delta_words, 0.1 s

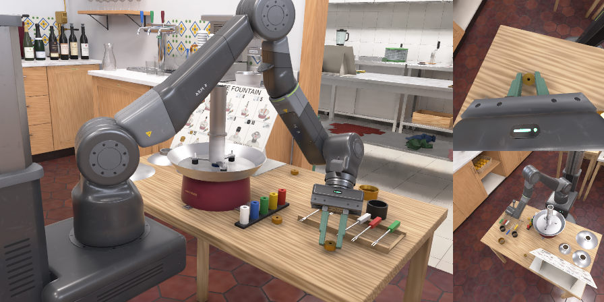R 242 436 794, -22 76 -61, -94 0 34, 26. Base. Camera 1219, 1 29 96, 100 -3 0

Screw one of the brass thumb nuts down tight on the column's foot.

R left 16 up 31 ccw 2 close 25 B500500500
